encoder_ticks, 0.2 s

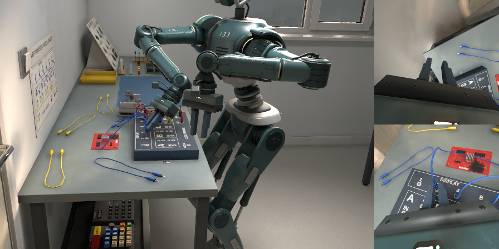R joints 92 -3 -117 105 -142 75 -68, 434 100 82, 69 16 -71, 24 -97 1, 10. L joints 124 86 -120 115 -94 90 -118, 385 434 185, 12 9 -99, 57 -82 -1, 26. Torso joints 386. Base. Camera 845 1412 628, -37 -86 -36, -92 38 4
3098,2011,722,3242,437,2907,1275,10,3462,3031,684,3355,975,3067,710,26,386,0,0,2048

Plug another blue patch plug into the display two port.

3097,2009,721,3239,436,2907,1275,0,3462,3032,684,3355,975,3067,710,26,386,0,0,2048
